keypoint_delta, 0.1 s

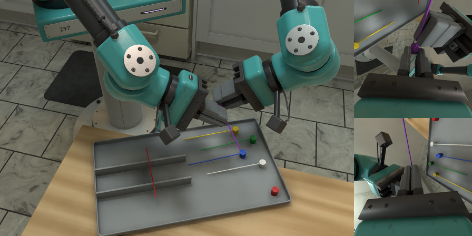R 83 527 453, 90 42 -14, -44 87 -24, 1. L 92 534 506, -83 55 1, -55 -83 1, 13. Camera 659, 0 76 65, 100 0 0

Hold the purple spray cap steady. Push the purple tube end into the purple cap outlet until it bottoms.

R499500505498505499502497501 L500500500507510499493489499
